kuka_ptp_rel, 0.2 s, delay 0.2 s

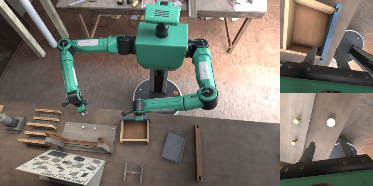R joints 110 83 -120 108 -91 80 -96, 478 -513 120, -1 0 -100, -86 -51 1, 64. L joints 101 5 -105 93 -74 68 7, 501 -119 158, -8 -13 -99, -97 -22 10, 50. Torso joints 622. Base. Camera 899 13 1269, -46 -11 -88, -13 99 -5

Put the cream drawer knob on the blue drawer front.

R: PTP_REL {A1 -2.18, A2 -0.34, A3 -0.68, A4 -1.18, A5 -0.49, A6 -2.77, A7 -1.13}
L: PTP_REL {A1 -0.82, A2 -1.59, A3 -1.33, A4 -0.49, A5 -1.63, A6 -0.29, A7 0.00}
